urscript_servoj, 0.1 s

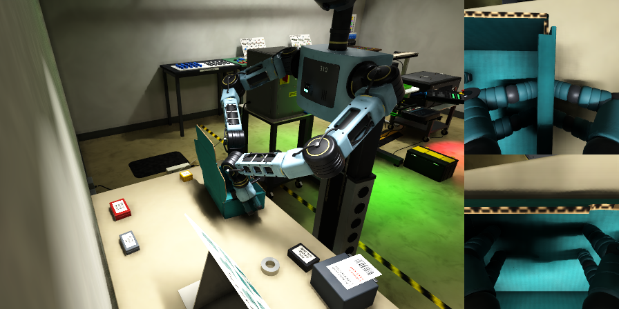R joints 65 31 -106 97 63 -66 -16, 389 -95 16, 1 0 -100, -1 100 0, 97, tips 18 -56 131, 19 56 131, -19 56 131, -19 -56 131. L joints 54 17 -88 72 75 -82 -33, 386 55 9, -31 0 -95, -1 100 0, 3, tips 19 12 106, 19 -8 104, -19 -10 107, -19 11 107. Torso joints 843. Base. Camera 774 839 689, -33 -83 -46, -93 37 -1
servoj([1.1428, 0.5337, -1.8485, 1.6900, 1.1008, -1.1498, -0.2727]) # right
rq_move(34) # right
set_thumb([0.018, -0.056, 0.131]) # right
set_index([0.019, 0.056, 0.131]) # right
set_middle([-0.019, 0.056, 0.131]) # right
set_ring([-0.019, -0.056, 0.131]) # right
servoj([0.9490, 0.2909, -1.5349, 1.2544, 1.3091, -1.4332, -0.5799]) # left
rq_move(247) # left
set_thumb([0.019, 0.012, 0.106]) # left
set_index([0.019, -0.008, 0.104]) # left
set_middle([-0.019, -0.010, 0.107]) # left
set_ring([-0.019, 0.011, 0.107]) # left
set_torso([0.843])
set_base([0.000, 0.000, 0.0000])

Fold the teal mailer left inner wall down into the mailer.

servoj([1.1277, 0.5273, -1.8529, 1.6572, 1.1109, -1.1321, -0.2974]) # right
rq_move(68) # right
set_index([0.019, 0.053, 0.132]) # right
set_middle([-0.019, 0.058, 0.131]) # right
set_ring([-0.019, -0.059, 0.131]) # right
servoj([0.9493, 0.2676, -1.5609, 1.1995, 1.3155, -1.4113, -0.6090]) # left
rq_move(255) # left
set_thumb([0.019, 0.008, 0.104]) # left
set_index([0.019, -0.002, 0.103]) # left
set_middle([-0.019, -0.013, 0.109]) # left
set_ring([-0.019, 0.007, 0.104]) # left
set_torso([0.842])
set_base([0.000, 0.000, 0.0002])
